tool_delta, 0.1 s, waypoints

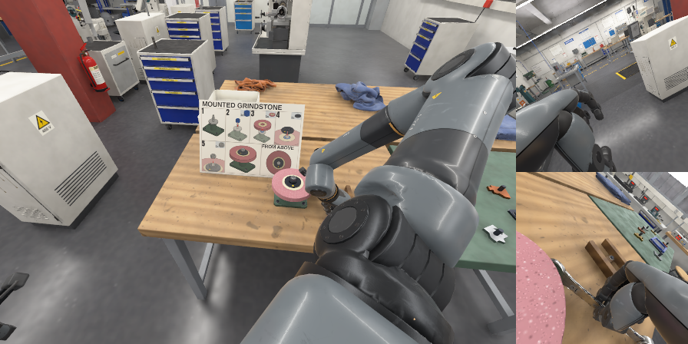R 256 615 457, -3 100 -1, 95 3 31, 0, tips 17 39 123, 24 54 124, 6 54 124, -14 42 56. L -483 452 91, -23 94 23, 96 26 -8, 26, tips 17 -17 108, 27 -76 109, 6 -44 75, -13 -40 66. Base. Head -49 43. Camera 1501, 0 68 73, 100 0 0

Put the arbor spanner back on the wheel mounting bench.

R495504459520499499500t504528487i499486494m500486493r500500500 L499500500499500500501t500501501i500500500m500500499r500500500 B500500501 E501500
